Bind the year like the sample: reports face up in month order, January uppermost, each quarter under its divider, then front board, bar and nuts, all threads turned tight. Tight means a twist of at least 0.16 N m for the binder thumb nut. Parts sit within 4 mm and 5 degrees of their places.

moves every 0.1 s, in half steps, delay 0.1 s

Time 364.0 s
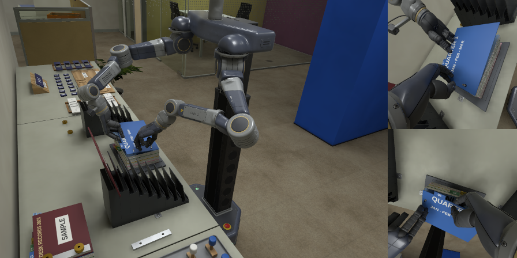C530 R437665521591540511461592495000t522567609i522576627m503573627r490538558l479538554e421598591 L463671504500600499599500487013t519443617i520411625m503420627r490462559l479463555e549613449

Rt493477513i500519498m500515500
Rt498492504i500518496m500509499
Rt502506497i500509498m500501500
Rt503511494i500496501m500495500
Rt503509495i501487502m500489500
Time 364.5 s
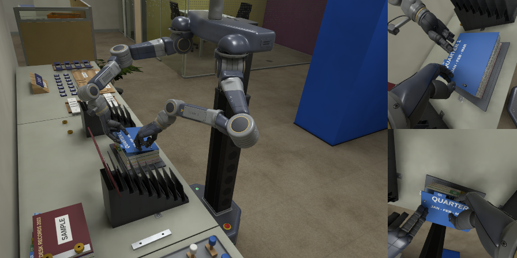C530 R437665521591540511461592495027t518552619i522599625m503590627r490538558l479538554e421598591 L463671504500600499599500487013t519443617i520411625m503420627r490462559l479463555e549613449

Rm500486500
Rm500488500
Ri500498501m499494500
Rm499503500
Rm499513500
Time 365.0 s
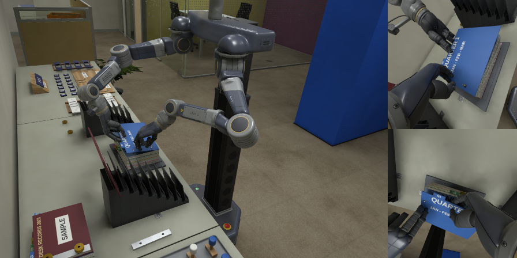C530 R437665521591540511461592495005t520561614i523586627m503575628r490538558l479538554e421598591 L463671504500600499599500487013t519443617i520411625m503420627r490462559l479463555e549613449

Rm501514499
Rm501514499
R498498500498498502500m501502500
R486496494496498508500m500496501
R472496488494500514500m500493501
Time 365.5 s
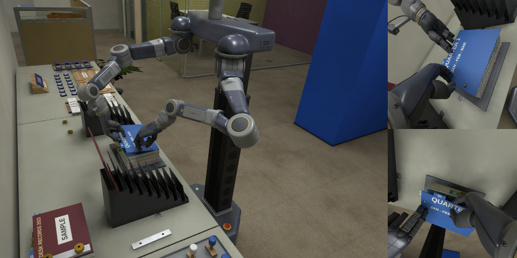C530 R436665521591540511460592495013t521561614i523587628m503592627r490538558l479538554e421598591 L463671504500600499599500487013t519443617i520411625m503420627r490462559l479463555e549613449

R466496483492502516500
R464494481492500516500m500498500 L502496502
R466490483490500518500m500498499 L502476502
R470482488490500520500e494476506 L500450498
R478460498488500524500t499498502m500501499e488462528 L496428488502496502500
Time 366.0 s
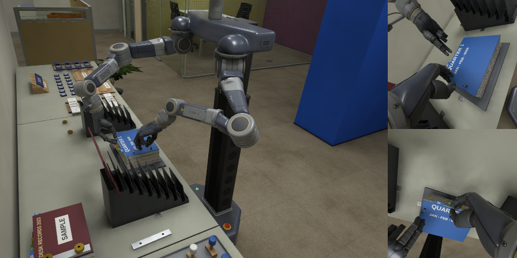C530 R427664516584554508447584488010t520561614i523586628m503585628r490538558l479538554e421595590 L463669504500600500599500487013t519443617i520411625m503420627r490462559l479463555e548613449

R486436510486500528500t499497503m501502499e483448550 L490418474504492502500
R488428526484496530500t498497503m501502499e483440562 L485418454508488502500
R487432542484488530500m501501499 L479422440510484502500
R487444560486480528500t499499500m500501499 L477424432510482502500e522452492
R483454574488476526500t500499500 L475426430510482502500e518454494
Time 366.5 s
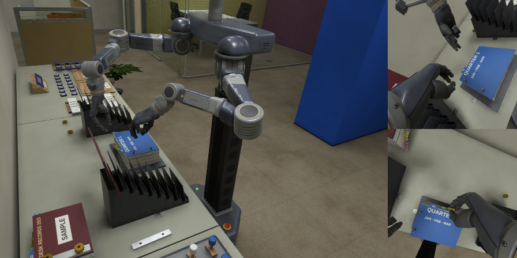C530 R421650520567574502429565475014t519557617i523586628m504586626r490538558l479538554e417582604 L459648494498600505600502496013t519443617i520411625m503420627r490462559l479463555e551601444

R483462584488474524500 L475428430512480502500e512464496
R485464586490472522500 L475428430512480502500e508470496
R485462584490470522500 L475428428510482504500e506470496
R485464584490472522500 L477430426510480504500e496476498
R483464586490472522500 L475434422512480502500e492480496
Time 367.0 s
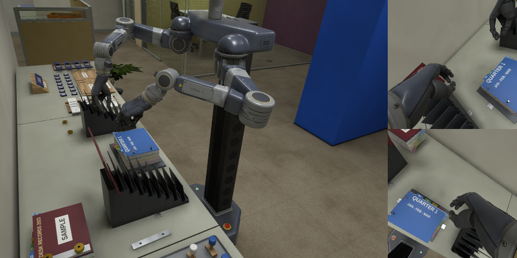C530 R415639542547588507425544450015t519556617i523586628m504587626r490538558l479538554e420572630 L452628474494599515599504514013t519443617i520411625m503420627r490462559l479463555e555590443

R485464586492472522500 L473438420512480502500
R485466584492472522500 L473442420512478504500
R485464584490472522500 L471446416512476504500
R485466586490472522500 L471450412512476502500e470476496
R485466586490472524500 L471458414512478502500
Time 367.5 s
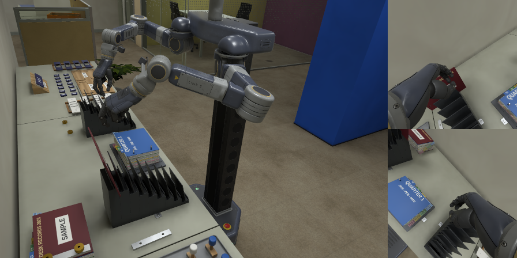C530 R410630565524597507434522428015t519557617i523586628m504587626r490538558l479538554e435572657 L444611452487596525594504535013t519443617i520411625m503420627r490462559l479463555e551585442

R485466584490472524500e577530569 L477482420512478504500
R487468580490474520500e573530555 L485510430510480504500
R489474566492478518500 L499532458506486502500
R491480550494484514500 L506542488
R496490528498492508500 L506530500
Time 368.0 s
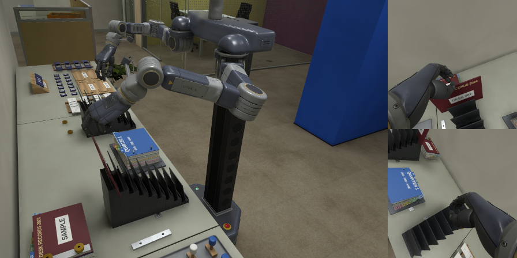C530 R404621586503600501451502413015t519557617i523586628m504587626r490538558l479538554e455580675 L439609433480593532586501551013t519443617i520411625m503420627r490462559l479463555e546585442

hold
hold
hold
hold
hold
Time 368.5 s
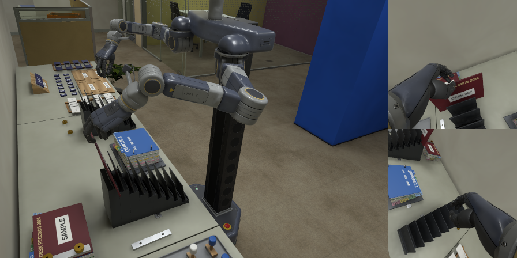C530 R403620590499600500454500411015t519557617i523586628m504587626r490538558l479538554e458583676 L439613433480593531586501552013t519443617i520411625m503420627r490462559l479463555e547587442

L504498502
R504498500 L504498500
hold
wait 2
Lt502492495m501495498
Lm501494498
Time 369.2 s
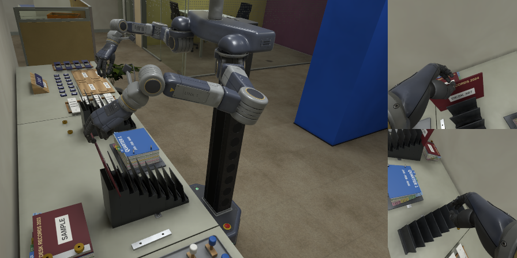C530 R404620590499600500454500411015t519557617i523586628m504587626r490538558l479538554e458582676 L439613433480593531586501552013t519443617i520411625m503420627r490462559l479463555e547587442

Lt502493495m501494498
hold
Lt500499499
hold
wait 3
L506514502
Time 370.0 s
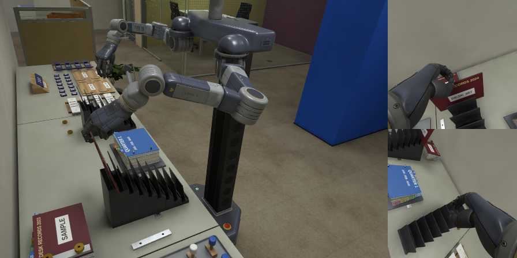C530 R404620590499600500454500411015t519557617i523586628m504587626r490538558l479538554e458582676 L439613433480593531586501552008t521435611i520411625m504413625r490462559l479463555e547588442

L510530504
L510532504500498500500
L508528504e508510502
L506524504e508510502
L506522502e504512502
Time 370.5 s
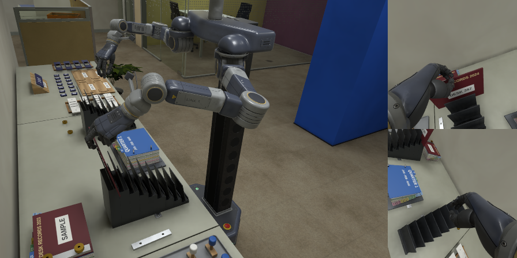C530 R404620589499600500454500411015t519557617i523586628m504587626r490538558l479538554e458582676 L441619433480593531585501552008t521435611i520411625m504413625r490462559l479463555e550591443

L506524502e504512502
L504520502
L502510502
hold
hold
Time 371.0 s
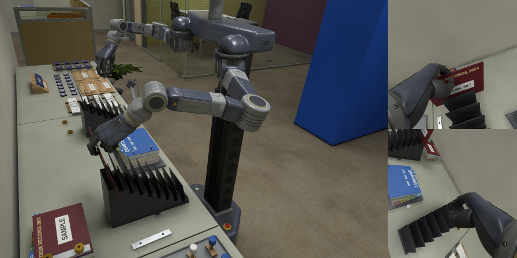C530 R404620590499600500454500411015t519557617i523586628m504587626r490538558l479538554e458583676 L442625434480593531585501552008t521435611i520411625m504413625r490462559l479463555e551594443

Lt502493493i501507500m500507500
Li501514501m500512501
Li501513501m500512501
Lt501496496i500512500m499512500
Lt501494494i500514499m499513499
Lt502490491m499513498
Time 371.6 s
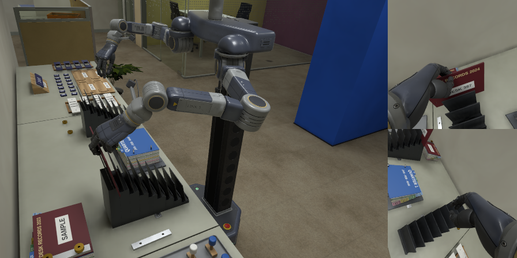C530 R404620590499600500454500411015t519557617i523586628m504587626r490538558l479538554e458583676 L441625434479593531585501552000t522432607i522420626m504421627r490462559l479463555e551594443

Lt502489490
hold
hold
L498476498
L490450496502502500500
L482422502e468454491
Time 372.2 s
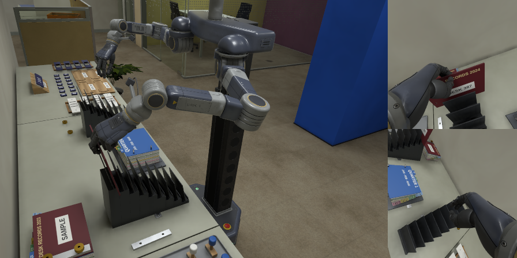C530 R404620589499600500454500411015t519557617i523586628m504587626r490538558l479538554e458583676 L441622433479593531585502552000t522432608i522422626m503423627r490462559l479463555e550593443

L478410514500500498500e462440491
Re496498498 L481428544506500488500e458440493
L489458572512502478500e454450499
L497488586516502472500e454462501
L503512590519502468500e454476503
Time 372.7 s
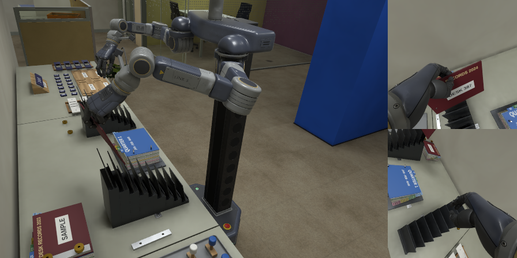C530 R404620590499600500454500411015t519557617i523586628m504587626r490538558l479538554e458582676 L436605444490592538586489551000t522432608i522422626m503426627r490462559l479463555e541579442

L504518592519502468500e452482505
L504520592519502468500e450486507
L504518592519502466500e442486511
L507520590519502466500e440492513
L507520590519502468500e440498515
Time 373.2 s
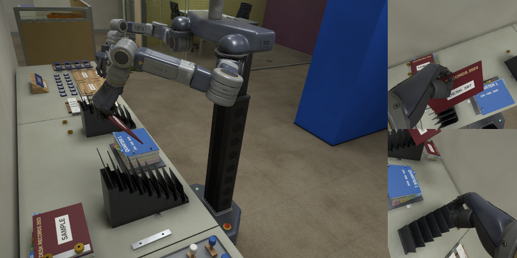C530 R404620590499600500454500411015t519557617i523586628m504587626r490538558l479538554e458582676 L438611470519583553577454544000t522432608i522422626m503426627r490462559l479463555e528574443

L506520592519502468500
L506520592519500468500
L507522590519500468500
L507530590521502468500e440524525
L505538588523504468500e440528529
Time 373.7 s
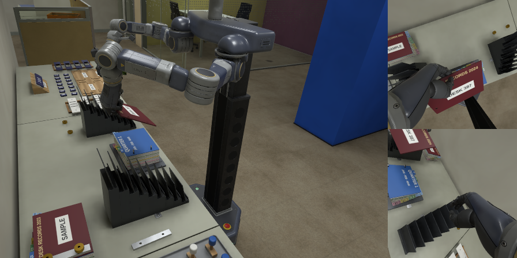C530 R404620590499600500454500411015t519557617i523586628m504587626r490538558l479538554e458582676 L440616496542562566559426533000t522432608i522422626m503426627r490462559l479463555e512576448

L503556582522502470500
L499574572522502476500
L495590554522502482500
L493600538520502486500e474570530
L492602526518500490500e480564530
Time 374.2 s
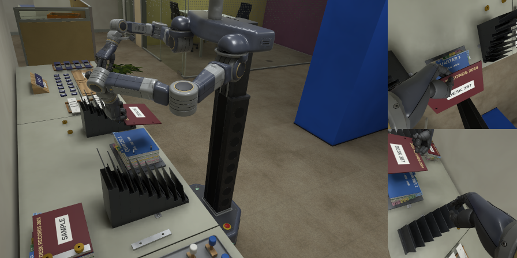C530 R404620590499600500454500411015t519557617i523586628m504587626r490538558l479538554e458582676 L440635516555536575540409513000t522432608i522422626m503426627r490462559l479463555e499590456

L492596520516500494500e481560532
L494578516514500496500e484546530
L498558510510500496500e486534526
L500530504e492520516
hold
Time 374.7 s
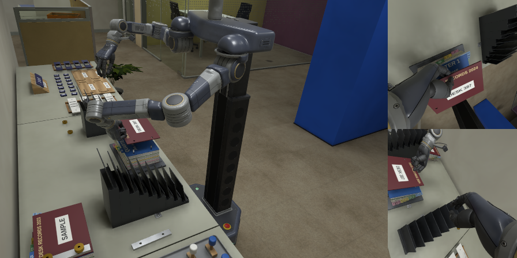C530 R404620590499600500454500411015t519557617i523586628m504587626r490538558l479538554e458582676 L438656520558522579534406501000t522432608i522422626m503426627r490462559l479463555e494605464

hold
hold
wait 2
L502498498
hold
L502498498
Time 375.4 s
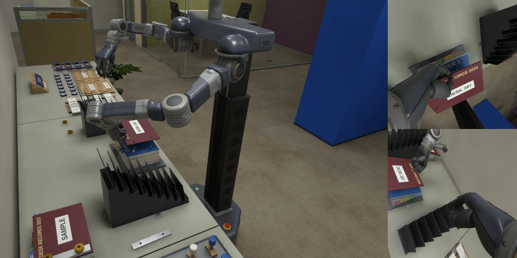C530 R404620590499600500454500411015t519557617i523586628m504587626r490538558l479538554e458582676 L437656520557522579535406501000t522432608i522422626m503426627r490462559l479463555e494606464

hold
hold
R516508480 L504500498502500502500
R531518461 L504502498502500504500
R545524443e474494488 L504504496502500506500
R555530429e462490479 L504506496502500506500
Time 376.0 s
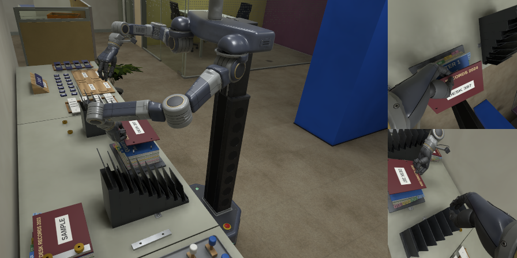C530 R406622586499600500454500411015t519557617i523586628m504587626r490538558l479538554e457582676 L437657520557523579536407501000t522432608i522422626m503426627r490462559l479463555e494606464

R559534423e452492471 L504506496502500506500
R559536423e445494463 L502504498504500506500
R561536423e437500453 L502504498
R561534423500500498500e429506441 L504504498502498504500
R561534423e427516429 L504506498502498504500e506502496
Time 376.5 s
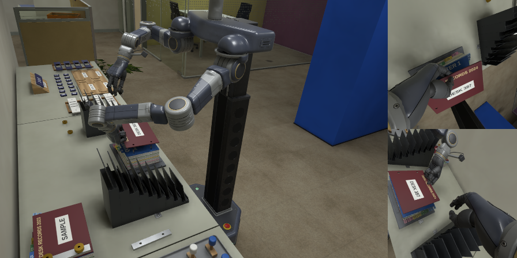C530 R423633563499600500455500411015t519557617i523586628m504587626r490538558l479538554e444581667 L437659519556524580541409499000t522432608i522422626m503426627r490462559l479463555e496608463

R561536423e429526417 L504508498e502506502
R559536421e432532407 L502510498500500502500
R559536423e440538397 L502512500
R559536423e450542389 L502514500
R561534423e462544381 L504512500
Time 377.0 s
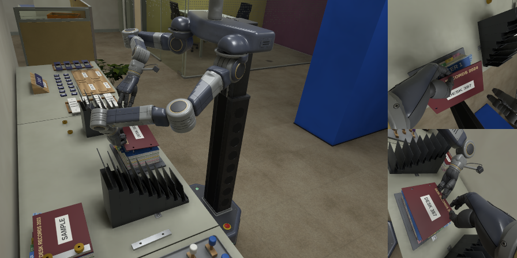C530 R438642544500600500455501411015t519557617i523586628m504587626r490538558l479538554e425588643 L437661519555525580543410498000t522432608i522422626m503426627r490462559l479463555e497609463

R561536423e474542380 L504508500502500502500
R559536423e486540384 L504504498504500502500
R559536425e498540388 L504502498504500504500
R557538429e506536398 L504500498504500504500
R545546447e513534424
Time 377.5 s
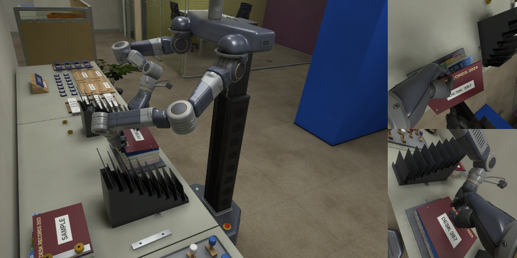C530 R455653521501600500454501411015t519557617i523586628m504587626r490538558l479538554e419599610 L438664519554524581545411496000t523432608i522422626m503426627r490462558l479463555e498611463

R529552466e513532458 Lr500500501
R514552484
R504548498 Lt500489490
R500538502 Lr500499501
R500528502
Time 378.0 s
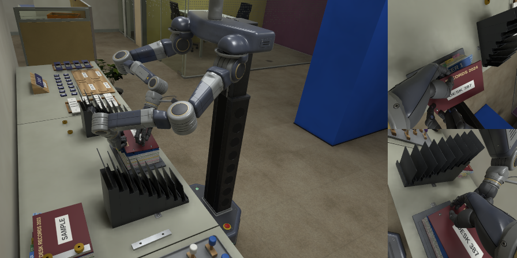C530 R460667514500600500454501411015t519556617i523586628m504587626r490538558l479538554e422608599 L438664519554524581546411495000t523432608i522422626m503426627r490463559l479463555e499611463

R502516500
hold
hold
Rm501502500
R502496502
R502476502m501502500e494484500
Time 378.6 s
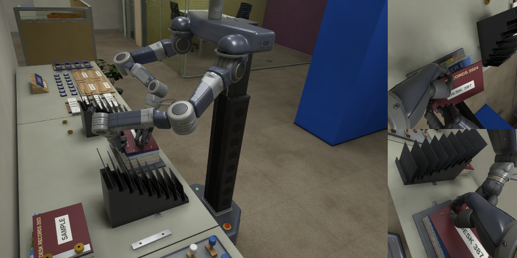C530 R460670514500600500454500411015t519557617i523586628m504587625r490538558l479538554e423610599 L438664519554524581546411495000t522432608i522422626m503425627r490462559l479462555e499611463

R502452500e490472496 L502496500t501489490r500500499
R502434498m500499500e488464492 L502486500
R502428500m499499500e488462494 L504476500r499501499
R502434500e490466494 L504470500
R504448502e494474494 L502470502t500489490
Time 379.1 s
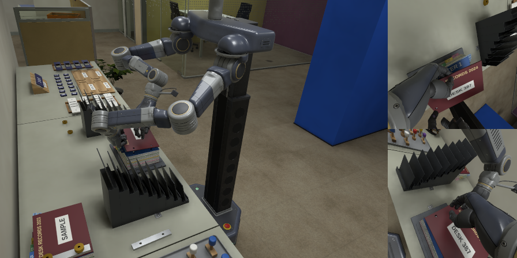C530 R460655514500600500454500411015t519556617i523586628m504587625r490538558l479538554e421603598 L438660518554523581545411495000t522432608i522422626m502426627r490463559l479463555e499610462

R502472502 L500468502
R502490502 L500470502
L502484502
L502494502
hold
